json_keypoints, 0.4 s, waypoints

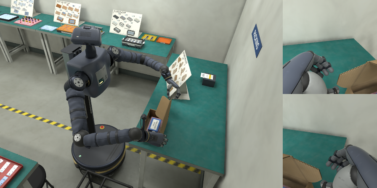R 641 -211 982, -2 64 -77, 99 10 6, 34, tips 15 23 124, 21 71 126, 4 71 125, -13 72 121, -27 75 109. L 606 178 981, 10 -64 -76, -99 -9 -5, 34, tips 15 -22 124, 21 -71 126, 4 -72 125, -13 -72 122, -28 -74 109. Base. Camera 800 -969 1956, -28 71 -65, 92 40 5
{"right": {"points": [644.3, -287.5, 1074.3, 614.8, -213.4, 980.8, 668.0, -207.7, 983.7], "thumb": [15.1, 22.6, 124.3], "index": [21.1, 71.2, 125.7], "middle": [4.0, 71.2, 125.2], "ring": [-12.5, 71.9, 121.3], "little": [-27.1, 74.5, 109.4]}, "left": {"points": [594.7, 254.2, 1073.1, 579.4, 175.2, 980.1, 633.0, 180.1, 982.6], "thumb": [15.1, -22.4, 124.2], "index": [20.8, -71.0, 125.5], "middle": [4.0, -71.7, 125.0], "ring": [-12.6, -71.9, 121.9], "little": [-27.7, -74.2, 109.2]}, "base": [0.0, 0.0, 0.000]}

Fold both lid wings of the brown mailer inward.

{"right": {"points": [640.2, -247.3, 1057.1, 615.5, -172.7, 963.9, 659.1, -168.0, 966.4], "thumb": [15.1, 28.1, 123.8], "index": [21.1, 64.6, 125.6], "middle": [4.0, 65.5, 125.2], "ring": [-12.5, 66.9, 121.3], "little": [-27.1, 69.2, 109.4]}, "left": {"points": [598.9, 216.6, 1055.6, 591.7, 138.4, 962.9, 629.0, 141.8, 964.8], "thumb": [15.7, -31.8, 122.7], "index": [20.8, -63.1, 124.6], "middle": [4.1, -66.6, 124.5], "ring": [-12.6, -64.4, 121.9], "little": [-27.8, -66.7, 109.2]}, "base": [0.1, 0.0, 0.000]}
